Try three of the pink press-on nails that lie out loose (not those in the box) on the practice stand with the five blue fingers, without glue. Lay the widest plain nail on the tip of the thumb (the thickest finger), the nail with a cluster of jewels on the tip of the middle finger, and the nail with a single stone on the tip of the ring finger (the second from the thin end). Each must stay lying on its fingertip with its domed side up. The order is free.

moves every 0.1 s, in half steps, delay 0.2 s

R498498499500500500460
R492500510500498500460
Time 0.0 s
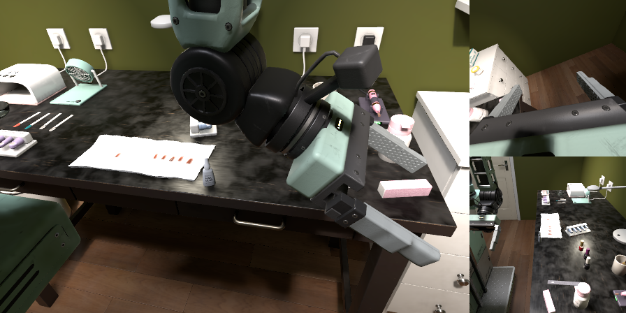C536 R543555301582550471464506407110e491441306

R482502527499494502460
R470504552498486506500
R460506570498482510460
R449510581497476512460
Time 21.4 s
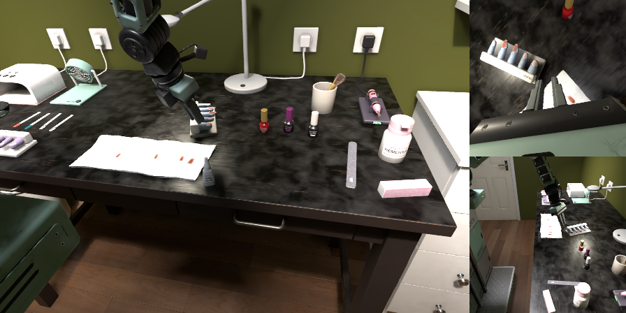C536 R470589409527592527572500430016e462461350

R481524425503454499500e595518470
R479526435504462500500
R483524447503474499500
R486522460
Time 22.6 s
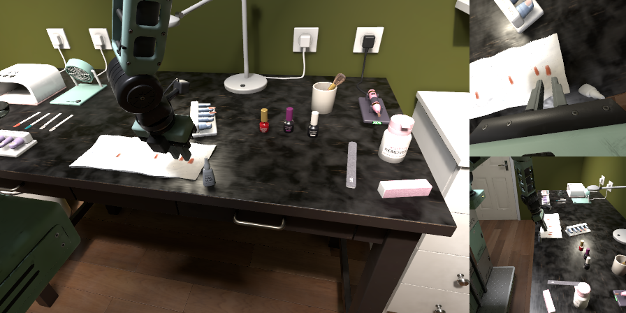C536 R464598385513592538595500469016e483466343

R508520518
R504520510
R502518505
R499514502
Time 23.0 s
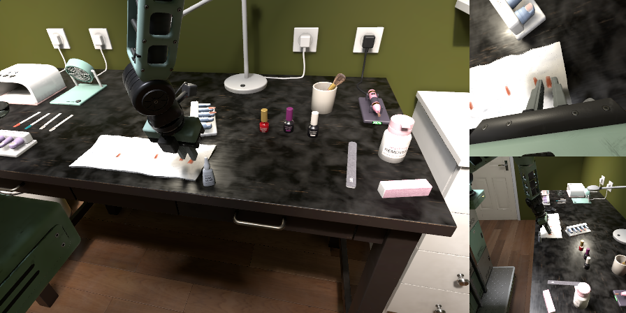C536 R467603391511592538596500472016e483470345

hold
hold
hold
R498502499500500500497
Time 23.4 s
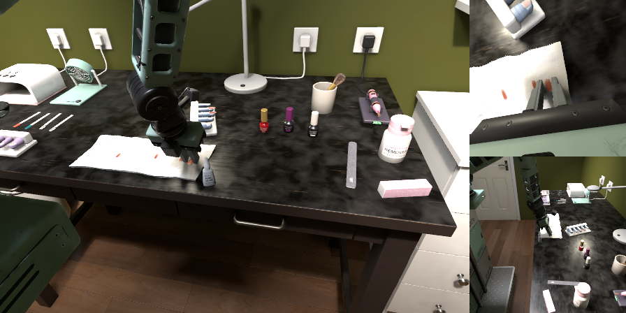C536 R467606392511592538596500472016e484473347

hold
hold
hold
R501502498500500500497
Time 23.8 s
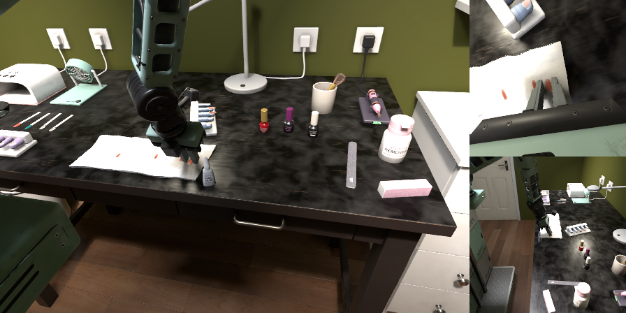C536 R467606392511592538596500472016e484473347

hold
hold
hold
hold
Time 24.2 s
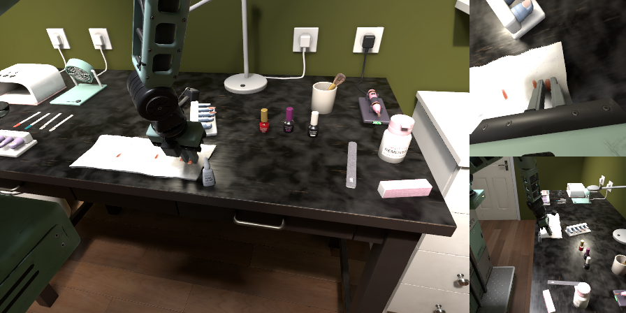C536 R467606392511592538596500472013e484473347

hold
R500486500500502500500
R499468502500506500500
R500450511500522500500
R501442518498538499500
R503444529498552499500
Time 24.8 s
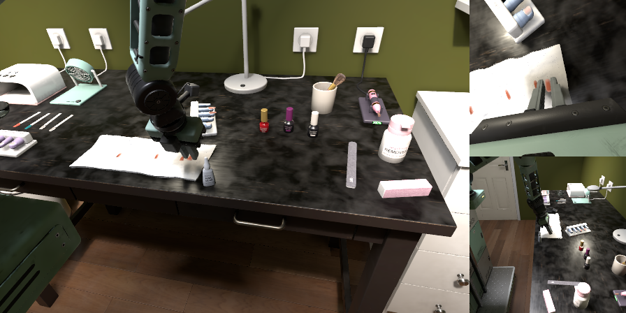C536 R467602392512592538595500469013e483471346

R504450538497558501500
R503460549499564502500
R505470556499568502500e461508521
R503484560497572501500e493534527
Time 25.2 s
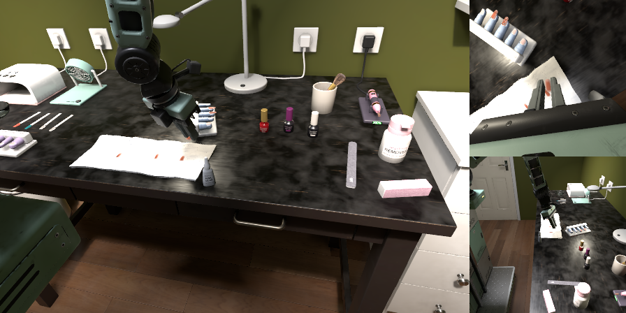C536 R468591399524592530577500436013e468461347

R504494562497574503500
R502504564498570504500
R501512561498560504500
R499514549499542502500
